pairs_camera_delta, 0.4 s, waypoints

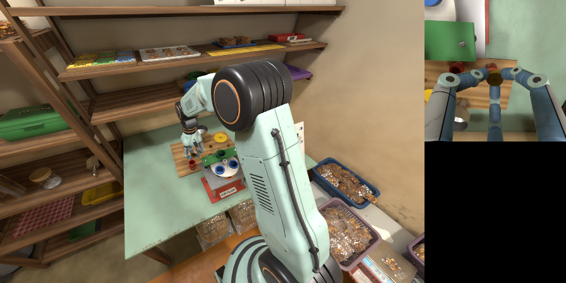R -95 65 711, 0 75 66, -100 -3 4, 20, tips 0 -19 146, 15 9 146, -15 8 146. Base. Head -24 44. Camera 1576, 0 -72 -70

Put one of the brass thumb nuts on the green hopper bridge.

position x=+28 y=-8 z=-27 rotation rx=+0.7 ry=-12.7 rz=-10.8 grip=-15 thumb thumb_x=+0 thumb_y=+12 thumb_z=-5 index index_x=-15 index_y=-10 index_z=-9 middle middle_x=+16 middle_y=-8 middle_z=-8 | head pan=+0.1 tilt=+0.0
